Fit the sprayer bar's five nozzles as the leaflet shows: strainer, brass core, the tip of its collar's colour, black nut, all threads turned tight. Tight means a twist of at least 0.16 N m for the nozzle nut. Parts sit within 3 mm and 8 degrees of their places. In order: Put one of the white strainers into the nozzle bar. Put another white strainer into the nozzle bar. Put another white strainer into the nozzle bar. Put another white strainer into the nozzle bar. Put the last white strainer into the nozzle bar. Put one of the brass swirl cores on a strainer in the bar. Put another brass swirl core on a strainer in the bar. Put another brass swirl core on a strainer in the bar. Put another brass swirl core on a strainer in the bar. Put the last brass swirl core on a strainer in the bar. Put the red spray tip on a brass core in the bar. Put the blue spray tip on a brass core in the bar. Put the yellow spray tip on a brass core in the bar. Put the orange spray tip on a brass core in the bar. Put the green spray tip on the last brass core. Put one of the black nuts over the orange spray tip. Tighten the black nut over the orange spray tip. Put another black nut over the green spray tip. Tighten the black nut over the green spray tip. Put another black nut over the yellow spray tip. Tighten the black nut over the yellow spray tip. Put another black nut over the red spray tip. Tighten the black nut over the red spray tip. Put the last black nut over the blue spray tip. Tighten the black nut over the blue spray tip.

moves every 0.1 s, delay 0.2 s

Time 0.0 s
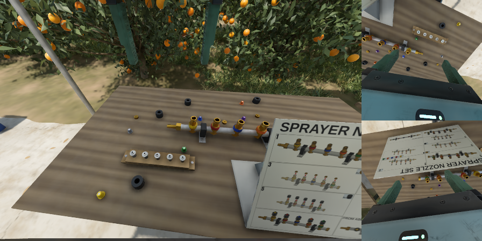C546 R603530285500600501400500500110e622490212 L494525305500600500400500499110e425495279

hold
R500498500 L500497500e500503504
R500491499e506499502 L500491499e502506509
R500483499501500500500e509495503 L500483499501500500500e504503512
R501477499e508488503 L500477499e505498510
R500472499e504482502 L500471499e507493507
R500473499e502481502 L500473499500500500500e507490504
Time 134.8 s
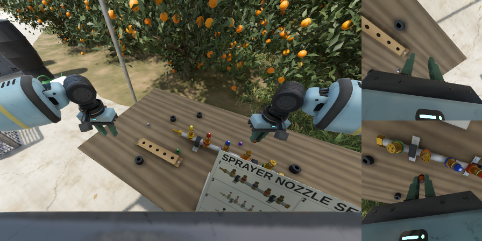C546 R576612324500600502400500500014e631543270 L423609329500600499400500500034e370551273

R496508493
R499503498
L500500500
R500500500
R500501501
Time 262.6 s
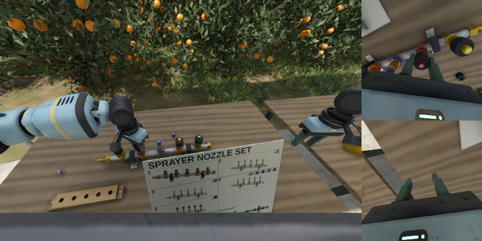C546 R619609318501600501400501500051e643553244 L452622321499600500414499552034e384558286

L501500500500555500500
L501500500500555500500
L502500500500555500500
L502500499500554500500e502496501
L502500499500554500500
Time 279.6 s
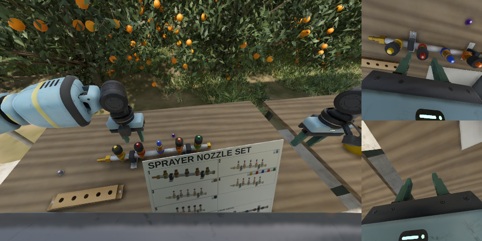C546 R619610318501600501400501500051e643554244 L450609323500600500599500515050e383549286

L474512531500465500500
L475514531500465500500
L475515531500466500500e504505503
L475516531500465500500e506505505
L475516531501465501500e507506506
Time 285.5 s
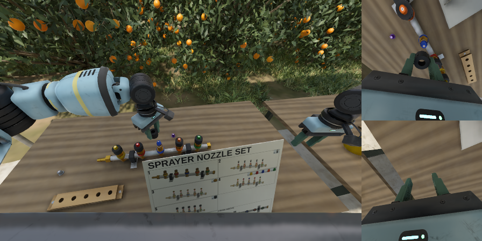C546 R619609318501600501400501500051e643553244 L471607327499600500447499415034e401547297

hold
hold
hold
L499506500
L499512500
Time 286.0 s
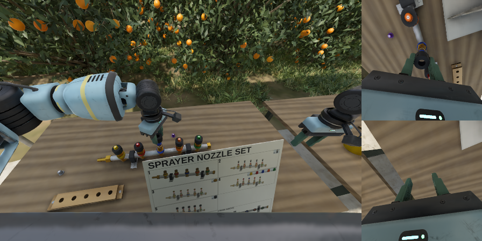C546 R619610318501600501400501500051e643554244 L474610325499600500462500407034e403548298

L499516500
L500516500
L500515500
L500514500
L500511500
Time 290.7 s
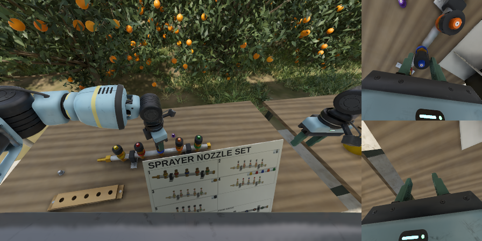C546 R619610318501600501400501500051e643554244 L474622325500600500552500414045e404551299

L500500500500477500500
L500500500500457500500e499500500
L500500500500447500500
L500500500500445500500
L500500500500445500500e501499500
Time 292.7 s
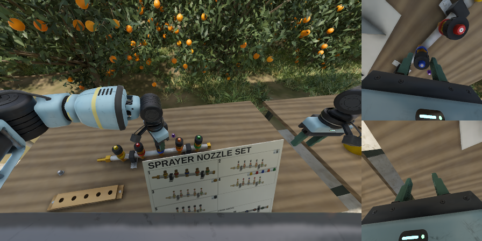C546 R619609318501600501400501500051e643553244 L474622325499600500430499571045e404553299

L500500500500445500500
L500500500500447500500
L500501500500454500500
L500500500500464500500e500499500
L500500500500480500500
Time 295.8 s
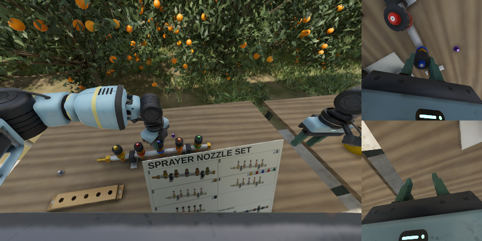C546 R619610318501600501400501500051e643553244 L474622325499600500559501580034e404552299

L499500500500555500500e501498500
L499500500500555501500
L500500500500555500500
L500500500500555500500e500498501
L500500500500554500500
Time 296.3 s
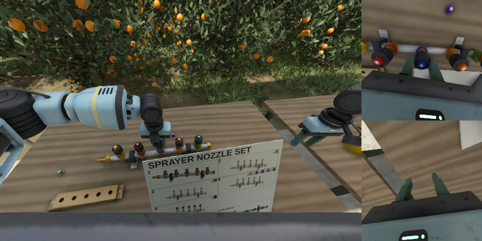C546 R619610318501600501400501500051e643554244 L474622325499600500600501492034e404551299

L500500500500546500500
L500500500500536500500
L500500500500521500500
hold
hold
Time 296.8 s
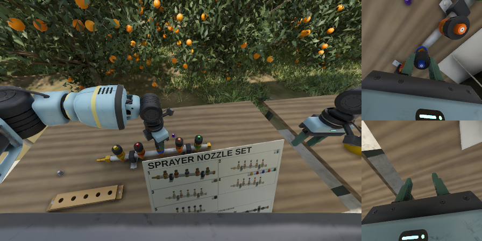C546 R619609318501600501400501500051e643553244 L474622325499600500557500418034e404551299

hold
L500500500500500500511
hold
hold
hold
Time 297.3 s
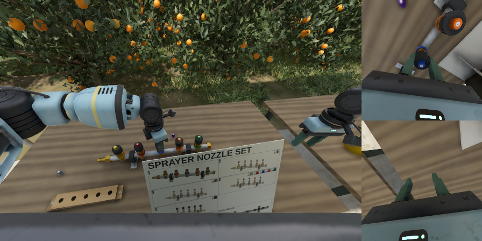C546 R619609318501600501400501500051e643553244 L474622325499600500552500414040e404551299

L500500500500488500500e501497500
L500500500501466500500
L500500500501450500500
L500501500500446500500e500501500
L500500500500445500500
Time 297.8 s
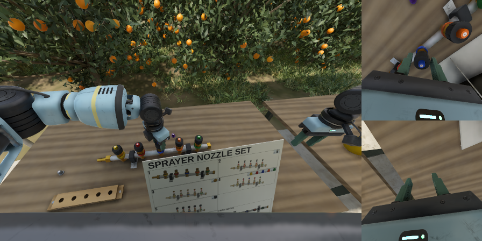C546 R619609318501600501400501500051e643553244 L474622325499600501576501435045e404551299

L500499500500445500500e500499500
L500500500500445500500
L500500500500445500500
L500500500500445500500e499500500
L500500500500445500500
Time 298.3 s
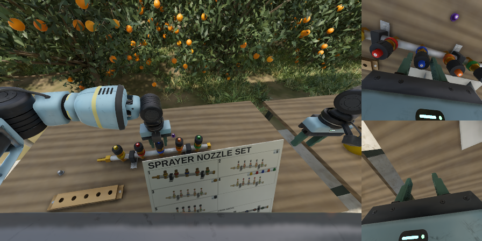C546 R619610318501600501400501500051e643554244 L474622325499600500595501531045e404551299

L500500500500445500500
L500500500500445500500e499500499
L500500500500445500500
L500500500501445500500
L500501500500445500500e499501500
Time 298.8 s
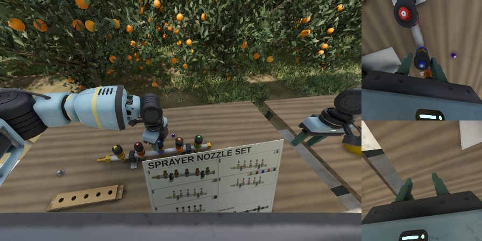C546 R619609318501600501400501500051e643554244 L474622325499600500524500597045e404552299

L500500500500445499500
L500500500500445500500
L500500500500445500500e500500500
L500500500500445500500
L500500500500445500500
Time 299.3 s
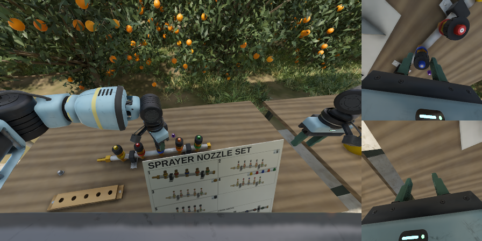C546 R619610318501600501400501500051e643554244 L474622325499600500438500578045e404553299

L500500500500445500500e499501500
L500499500501445500500
L500500500501450500500
L500500500500459499500e499501499
L500500500500472499500
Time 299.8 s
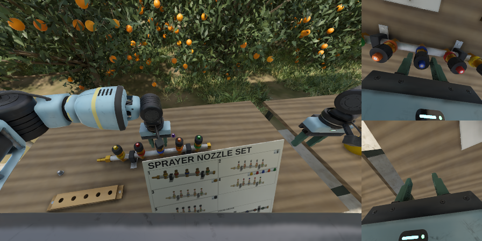C546 R619609318501600501400501500051e643553244 L474622325499600500402499479045e404553298

L500500500500487500500
hold
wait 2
L500500500500500500479
hold
hold
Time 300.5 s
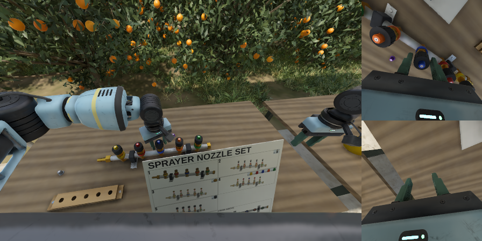C546 R619610318501600501400501500051e643554244 L474622325499600500415499447045e404554298

hold
L500500500500512500500
L500500500500534500500
L500500500500550500500e500497500
L500500500500554500500
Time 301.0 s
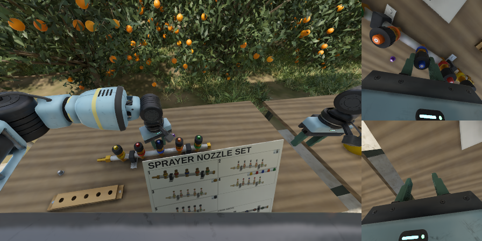C546 R619610318501600501400501500051e643554244 L474622325499600500412499453034e404554299

L500500500500555500500
L500500500500555500500
L500500500500555501500e501496501
L500500500500555501500
L500500500500555500500
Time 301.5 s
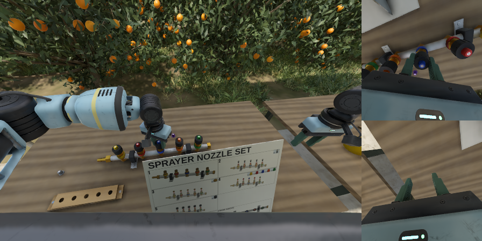C546 R619610318501600501400501500051e643554244 L474622325500600500411500546034e404554298

L500500500500555501500e501497500
L500500500500555501500
L500500500500555500500
L500500500500555500500e500498500
L500500500500556500500
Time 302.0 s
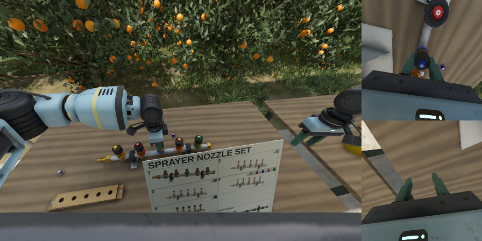C546 R619610318501600501400501500051e643554244 L474623325499600500492500600034e404553299

L500500500500556500500
L500500500500555500500e500497501
L500500500500555500500
L500500500500555501500
L500500500500555501500
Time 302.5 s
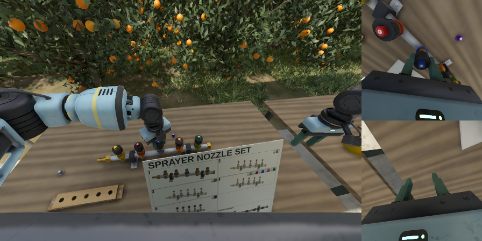C546 R619610318501600501400501500051e643554244 L474623325500600500575500566034e404552299

L500500500500555500500e500497500
L499500500500555500500
L499500500500555500500
L499500500500550500500
L500500500500542500500e501497500
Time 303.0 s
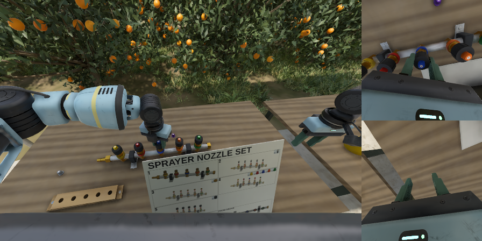C546 R619609318501600501400501500051e643553244 L474622325500600500593500462034e404551299

L500500500500528501500
L499500500500513500500
hold
hold
hold
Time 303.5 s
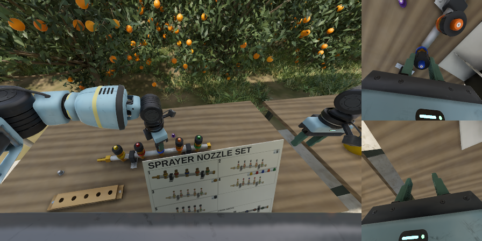C546 R619609318501600501400501500051e643554244 L474623325499600500553500415034e404551299

L499500500500500500511
hold
hold
hold
L501500500500487500500
L501500500500466500500
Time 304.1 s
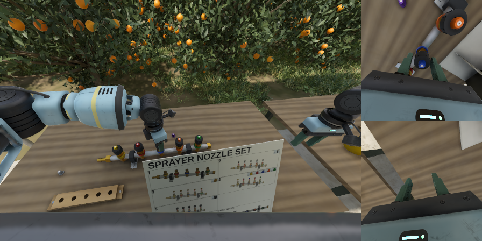C546 R619609318501600501400501500051e643553244 L474623325500600500552500414045e404551299

L500500500500451500500e501499500
L500500500500446500500
L500499500500445500500
L500500500500445500500e500501500
L500500500500445500500
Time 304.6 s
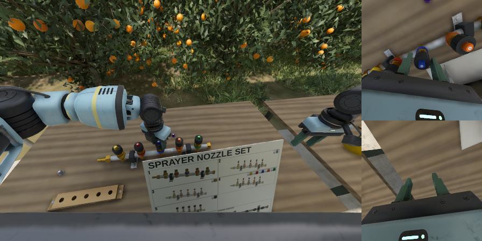C546 R619610318501600501400501500051e643554244 L474623325500600500592500461045e404551299

L500500500500445500500
L500501500500445500500e500501500
L500500500500445500500
L500500500500445500500
L500500499500445500500e500500500
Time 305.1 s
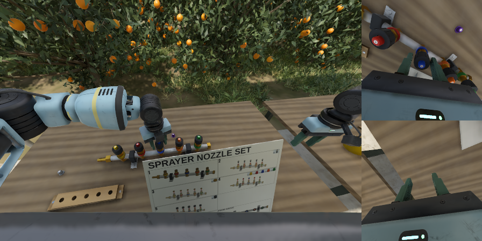C546 R619610318501600501400501500051e643554244 L474623325500600500582500558045e404552299

L500500500500445500500
L500499500500445500500
L500500500500445500500e500501500
L500500500500445500500
L500500500500445500500e500500500
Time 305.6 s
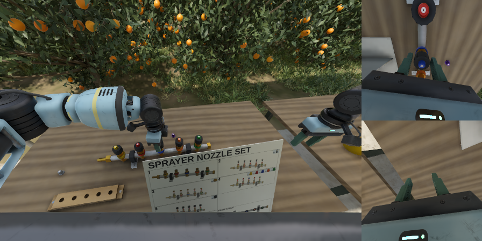C546 R619610318501600501400501500051e643554244 L474623325499600500494500600045e404553299

L500500500500445500500
L500500500500445500500
L500501500500445499500e499501500
L500500500501445500500
L500499500500445500500
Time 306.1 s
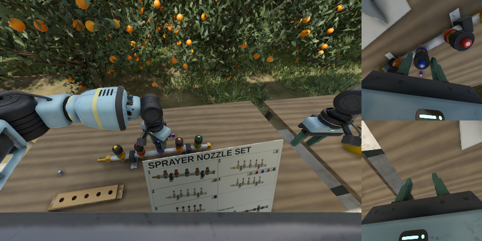C546 R619610318501600501400501500051e643554244 L474623325499600500412499547045e404554299

L500500500500450500500e500501500
L499501500500458500500
L500500500500472500500
L500500500500487500500
hold
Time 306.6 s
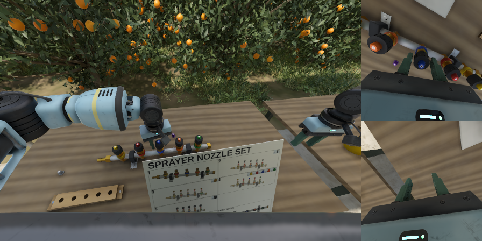C546 R619609318501600501400501500051e643553244 L474623325499600500410499457045e404554299

hold
L500500500500501500479
hold
hold
hold
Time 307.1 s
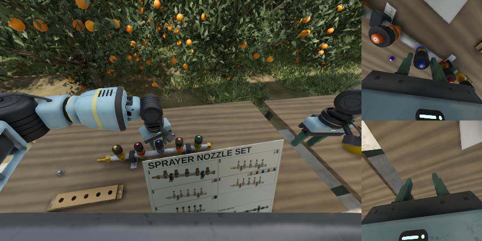C546 R619609318501600501400501500051e643554244 L474623325499600500415499448040e404554298

L500500500500503500500
L500500500500522500500
L500500500500542500500e500497500
L500500500500552500500
L500500500500553500500
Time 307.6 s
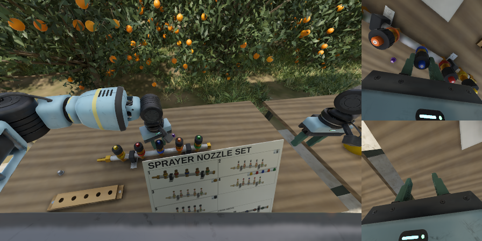C546 R619609318501600501400501500051e643554244 L474623325499600500409499459034e404554298

L500500500500553500500e500497500
L500500500500554500500
L499500500500554500500
L499500500500554500500
L499500500500554501500e501496501
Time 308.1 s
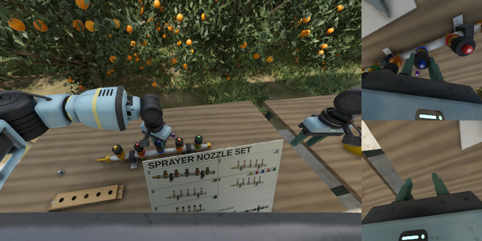C546 R619610318501600501400501500051e643554244 L474623325499600500415499552034e404553299

L499500500500554501500
L499500500500554501500
L499500500500553501500
L499500500500553501500e501496500
L499500500500554500500
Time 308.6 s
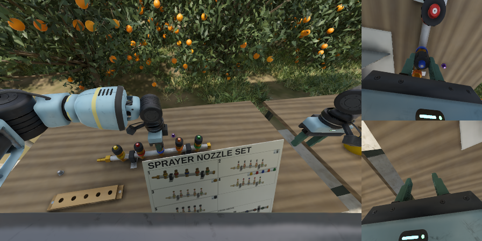C546 R619609318501600501400501500051e643553244 L474623325500600500498500600034e404553299

L499500500500554500500
L499500500500554501500e501497501
L499500500500553501500
L499500500500553501500
L499500500500554500500
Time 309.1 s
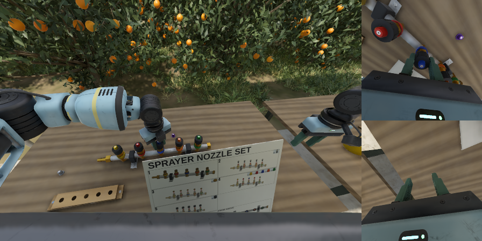C546 R619610318501600501400501500051e643554244 L474623325500600500582500557034e404552299

L499500500500552500500e501497500
L500500500500543501500
L500500500500532500500
L500500500500521500500
L499500500500512500500
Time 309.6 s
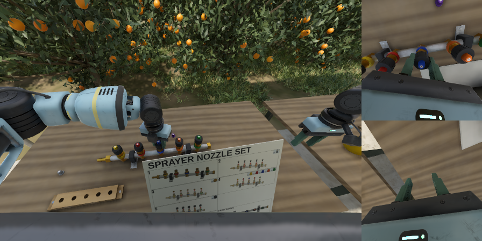C546 R619610318501600501400501500051e643554244 L474623325499600500595501469034e404551299

L499500500500507500500
L499500500500506500500
L500500500500506500500
L500500500500507500500
L499500500500513500500
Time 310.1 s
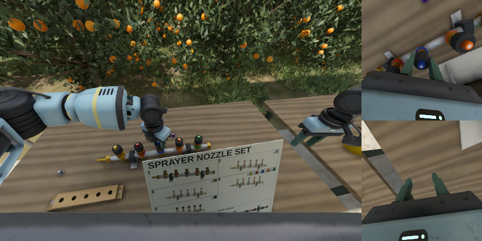C546 R619610318501600501400501500051e643554244 L474623325499600500584501446034e404552299

L500500500500498500500
hold
hold
hold
hold
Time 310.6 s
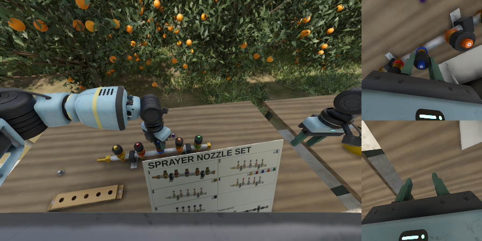C546 R619610318501600501400501500051e643554244 L474623325500600500583500444034e404552299

L500500500500499500516
hold
hold
hold
L500496500500496500500
L500489500500488500500
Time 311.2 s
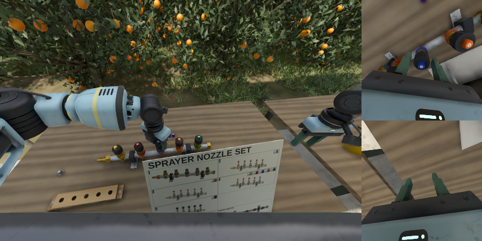C546 R619610318501600501400501500051e643554244 L474623325500600500584500445050e404552299

L500480500500482500500
L500474500500480500500
L498473500500481500500e497483498
L494477499500483500500
L487480497500481500500
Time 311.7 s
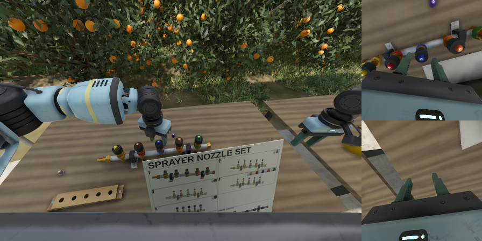C546 R619610318501600501400501500051e643554244 L474614325500600500595500469050e403549298

L478483494500476500500
L470485492500472500500
L466488491500470500500e469491481
L463489490500469500500e470491479
L463490490499469500500
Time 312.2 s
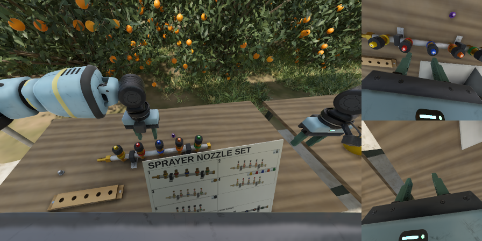C546 R619610318500600501400500500051e643554244 L464604322500600500599500512050e395543294

L463490490499469500500
L463490490500469501500
L464492490500470501500
L467496491500472500500
L474501493500477500500e482500479
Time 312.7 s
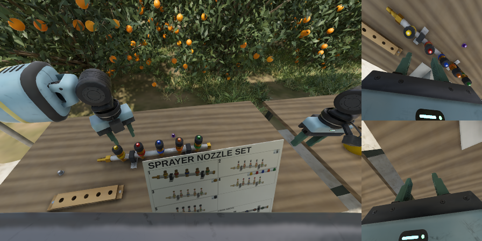C546 R619610318500600501400500500051e643554244 L444599316500600500577500564050e378540281

L482508495499482500500
L491509497499488500500
L497506499
hold
hold
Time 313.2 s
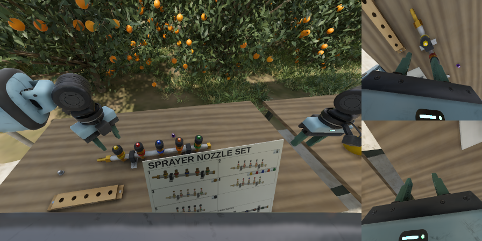C546 R619610318501600501400501500051e643554244 L433601313500600500550500586050e370541271

hold
hold
hold
hold
hold
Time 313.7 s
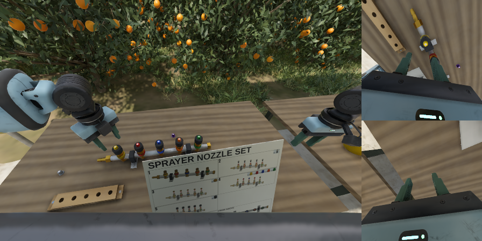C546 R619610318501600501400501500051e643554244 L434601313500600500551500586050e370541271

hold
hold
hold
hold
hold
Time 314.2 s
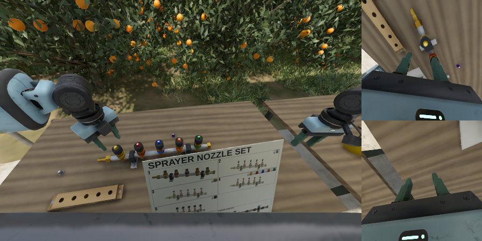C546 R619610318501600501400501500051e643554244 L434601313500600500551500586050e370541271

done
